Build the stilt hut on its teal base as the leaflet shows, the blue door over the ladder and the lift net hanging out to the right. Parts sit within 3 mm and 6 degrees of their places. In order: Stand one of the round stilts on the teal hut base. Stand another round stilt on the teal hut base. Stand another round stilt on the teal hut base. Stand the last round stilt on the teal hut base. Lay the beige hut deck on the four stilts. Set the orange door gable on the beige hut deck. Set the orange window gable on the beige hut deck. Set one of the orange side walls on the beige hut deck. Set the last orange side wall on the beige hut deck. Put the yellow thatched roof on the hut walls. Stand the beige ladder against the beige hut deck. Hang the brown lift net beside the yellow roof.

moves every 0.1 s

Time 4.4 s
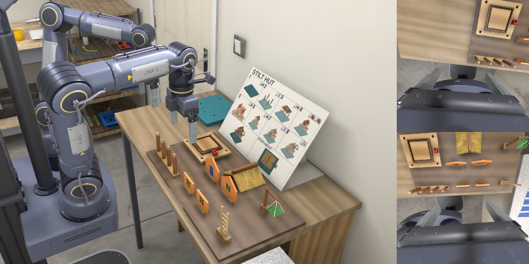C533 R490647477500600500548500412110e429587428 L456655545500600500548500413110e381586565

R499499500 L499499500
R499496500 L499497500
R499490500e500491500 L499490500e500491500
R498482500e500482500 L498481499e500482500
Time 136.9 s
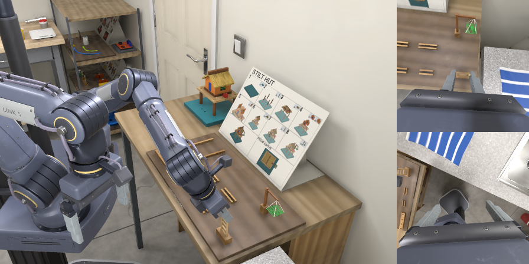C533 R453635379500600500445500417110e382574412 L519682429544587523545500411033e459612483

hold
hold
L499490502
L499481502
L498476505
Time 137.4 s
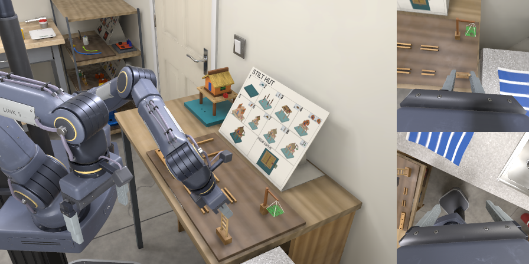C533 R453635379500600500445500417110e382574412 L519677429544587522545500411033e458610484

L498477511
L497483528
L497491545e502469539
L496497555e501469545
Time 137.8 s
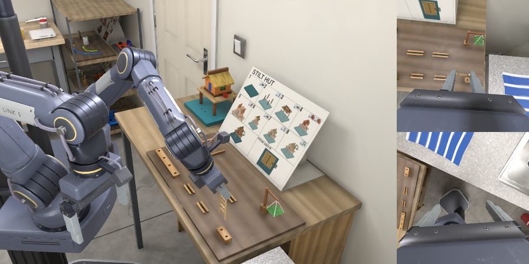C533 R453635379500600500445500417110e382574412 L519671443545587522545500411033e458600494

L495499557e498472545
L494500557
L494500556
L495501557
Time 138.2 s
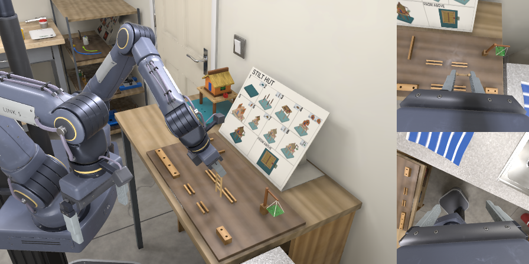C533 R453635379500600500445500417110e382574412 L517672466545587522545500411033e455589513

L495501559
L495501559
L495500556
L495500557
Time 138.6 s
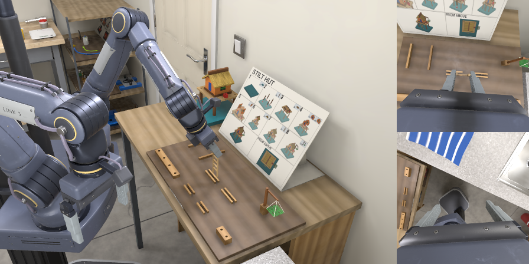C533 R453635379500600500445500417110e382574412 L515672491544587522545500411033e449582530

L495500557e484492537
L495501557
L495501558500499500500
L495500556
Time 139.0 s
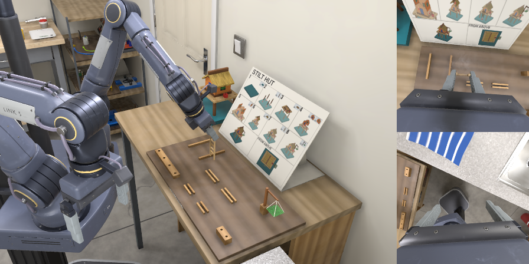C533 R453635379500600500445500417110e382574412 L514673515544587522545500411033e441578545

L495501556
L495501557
L495501557
L495500557
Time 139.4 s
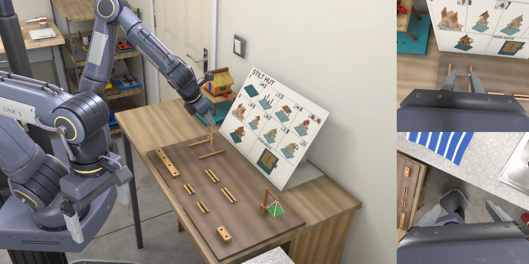C533 R453635379500600500445500417110e382574412 L512674539544587522545500411033e432577555

L495500556
L494501557
L495501556
L495500556
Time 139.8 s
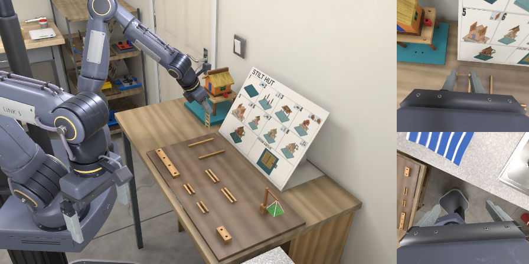C533 R453635379500600500445500417110e382574412 L511674564544587522545500411033e424576561

L495500558
L495500557
L495501557
L495501557
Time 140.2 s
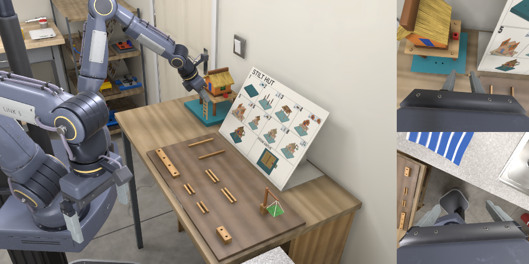C533 R453635379500600500445500417110e382574412 L509675588544587522546500411033e421577564

L495501554
L495502551
L496503545
L497505532
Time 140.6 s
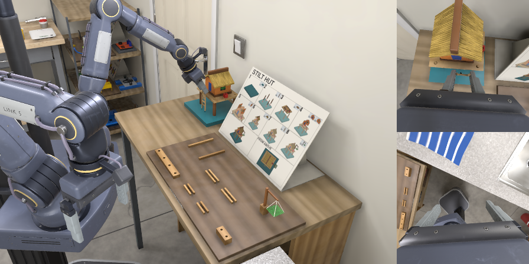C533 R453635379500600500445500417110e382574412 L508676609544587522546500411033e423580569

L498506519
L498504508
hold
L499499500
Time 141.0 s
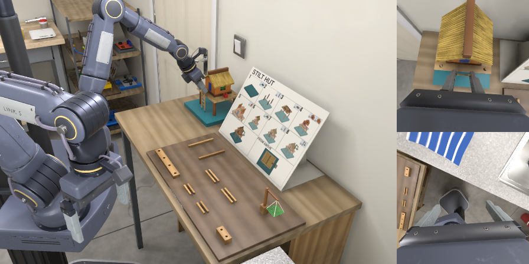C533 R453635379500600500445500417110e382574412 L508678612544587523546500411033e425581571

hold
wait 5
L499499499
L499499498
hold
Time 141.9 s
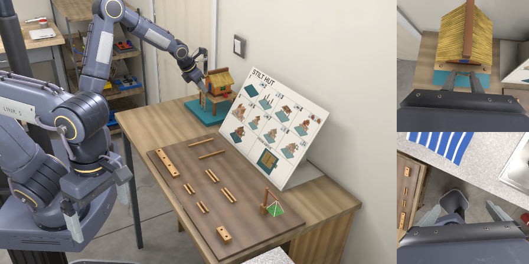C533 R453635379500600500445500417110e382574412 L508678612544587523546500411033e425581571

hold
hold
L500502499
L500504499
L499505499
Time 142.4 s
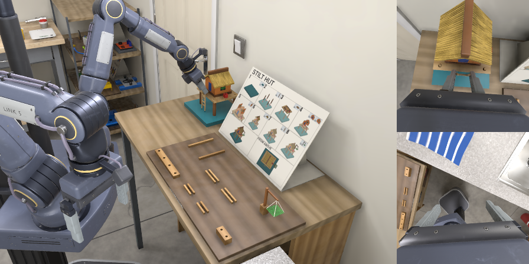C533 R453635379500600500445500417110e382574412 L508679611544587523546500411033e425581571

L499504500
L498504500
L498504500
L499505499
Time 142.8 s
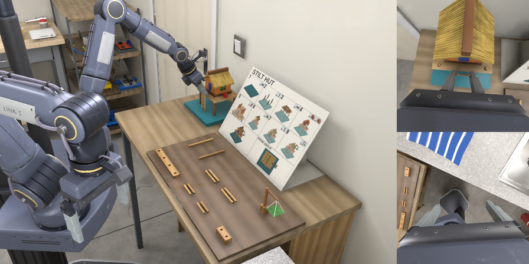C533 R453635379500600500445500417110e382574412 L508681612544587523546500411033e426582572

L499505499
L498504499
L498503499
hold
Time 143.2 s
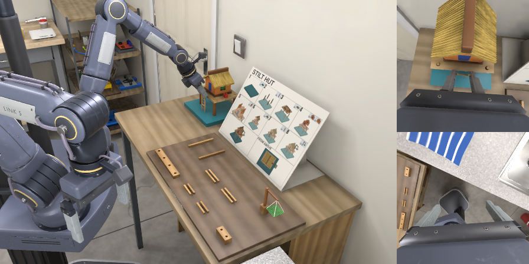C533 R453635379500600500445500417110e382574412 L508683611545586523546500411033e427582572

hold
hold
L499499500500500500519
hold
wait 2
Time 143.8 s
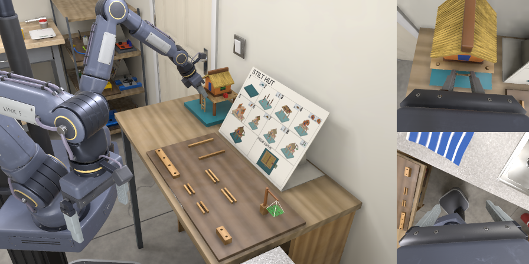C533 R453635379500600500445500417110e382574412 L508683611545586523546500411038e427582572

hold
hold
hold
hold
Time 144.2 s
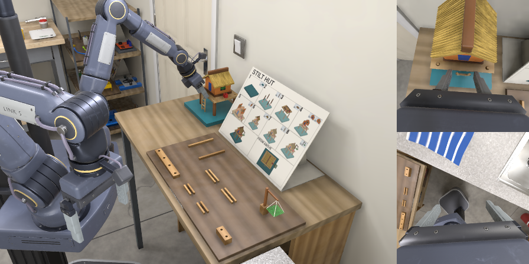C533 R453635379500600500445500417110e382574412 L508683611544587523546500411052e427582572

hold
hold
hold
hold
L499489499
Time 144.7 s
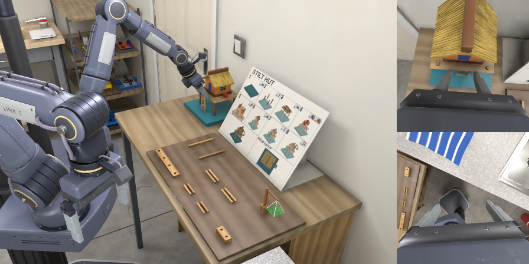C533 R453635379500600500445500417110e382574412 L508683611544587523546500411052e427582572

L500478497500501500480
L503473486500504500500
L507477472500508500500
L512485458500512501500
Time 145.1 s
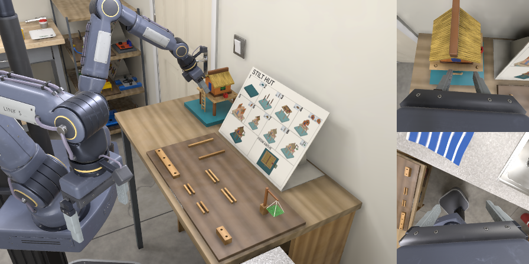C533 R453635379500600500445500417110e382574412 L509674605546587520540500408042e422579569

L515495450500514501500
L516500446501515501500
L516501444500515501500
L516500443500516501500
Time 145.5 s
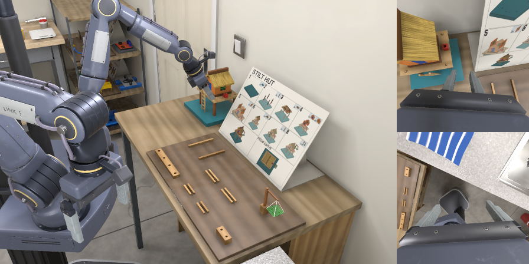C533 R453635379500600500445500417110e382574412 L516673583548587511520502402032e423579567

L515501446500516501500
L516501445500516501500
L515501446500515501500
L515501446500515501500e518506499
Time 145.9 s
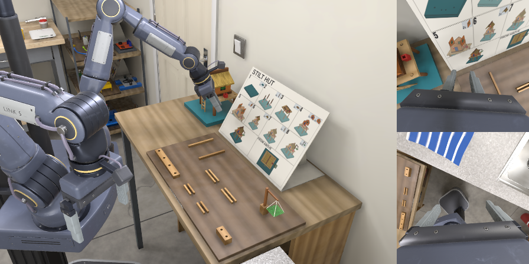C533 R453635379500600500445500417110e382574412 L523673559547588500496502400032e429580565

L515500445500515501500
L514500447500515501500
L515500446500516500500
L514501445500516501500
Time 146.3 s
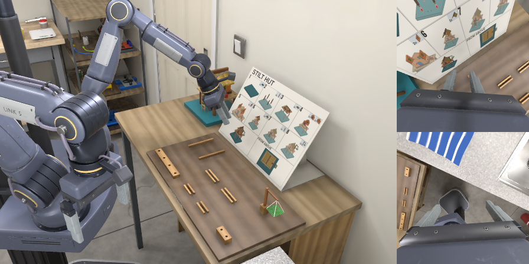C533 R453635379500600500445500417110e382574412 L530674536545589490474502404032e439583563

L514501446500515501500
L514500445500516501500
L514500446500516501500
L514500445500516501500
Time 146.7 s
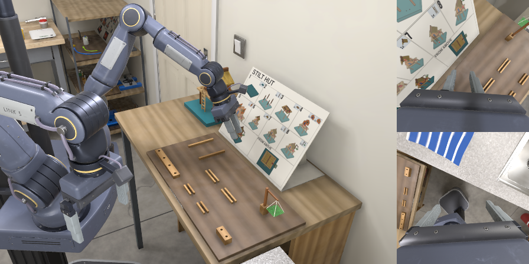C533 R453635379500600500445500417110e382574412 L536674512539590481452502412032e451588558

L514501446500515500500
L514501447500515500500
L514500445500516501500
L515500446500516501500
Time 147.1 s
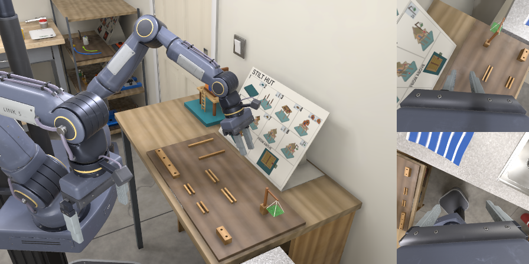C533 R453635379500600500445500417110e382574412 L543675486531591472431501428032e467598546

L514501447500515501500
L513501447500515501500
L513500446500515500500e527532466
L513500452500514500500e523533466
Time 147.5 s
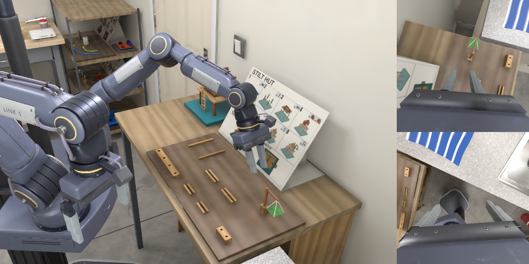C533 R453635379500600500445500417110e382574412 L548676466524591467418501443032e476607535

L511500458499512500500e518530464
L507500470499509500500
L504499481500506500500
L502499492
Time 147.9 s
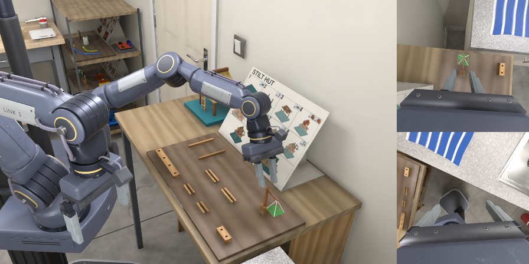C533 R453635379500600500445500417110e382574412 L552676452518591464411500455032e481617523

hold
hold
L499499501
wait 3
L499499502
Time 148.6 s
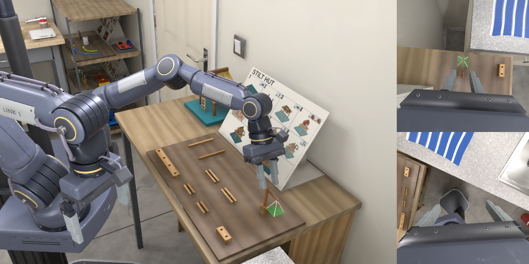C533 R453635379500600500445500417110e382574412 L552676451518591464411500455032e481618522

hold
hold
hold
L499509501
L499519501499501500500
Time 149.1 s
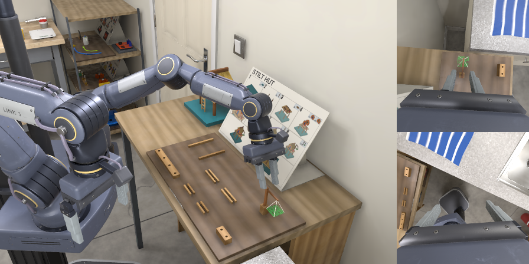C533 R453635379500600500445500417110e382574412 L552677451518591464411500455032e481618522

L499524501
L499522501
L498519501
L499513501
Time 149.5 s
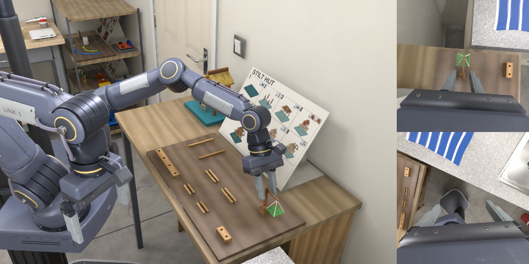C533 R453635379500600500445500417110e382574412 L552687451518591463410500456032e483621523

L499506501
L499501501
hold
L499499501500500500468
hold
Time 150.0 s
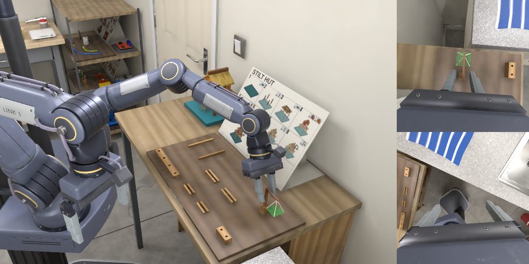C533 R453635379500600500445500417110e382574412 L552689451518591463410500456032e483622523

L499499501
hold
hold
hold
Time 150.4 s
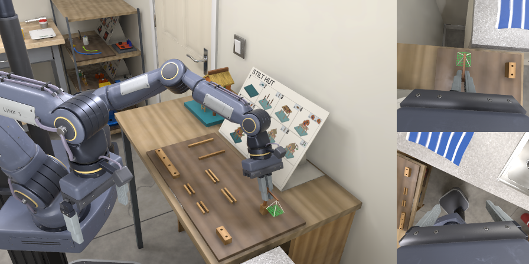C533 R453635379500600500445500417110e382574412 L552689451518591463410500456006e483622523

hold
hold
L499490501
L499481501
L498475501
